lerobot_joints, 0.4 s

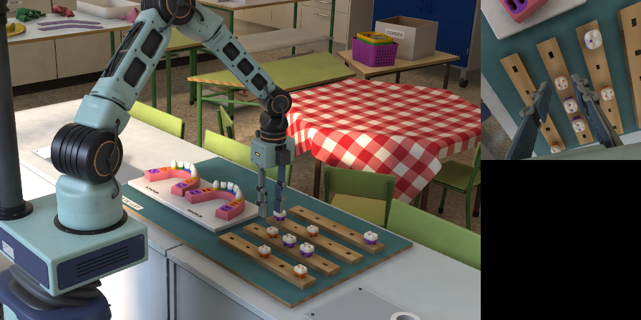R joints -15 39 -25 103 23 43 -105, 524 -34 106, 0 -1 -100, 99 -11 0, 38. Torso joints 331. Base. Camera -650 -1184 882, 63 68 -37, 74 -67 2
{"j1.pos": -15.5, "j2.pos": 39.0, "j3.pos": -25.1, "j4.pos": 103.2, "j5.pos": 22.7, "j6.pos": 42.7, "j7.pos": -105.3, "grip.pos": 27, "t1.pos": 331.0, "forward.pos": 0.0, "left.pos": 0.0, "turn_left.pos": 0.0}

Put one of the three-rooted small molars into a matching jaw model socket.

{"j1.pos": -11.7, "j2.pos": 41.0, "j3.pos": -22.1, "j4.pos": 103.9, "j5.pos": 22.4, "j6.pos": 39.4, "j7.pos": -112.6, "grip.pos": 27, "t1.pos": 331.0, "forward.pos": 0.0, "left.pos": 0.0, "turn_left.pos": 0.0}
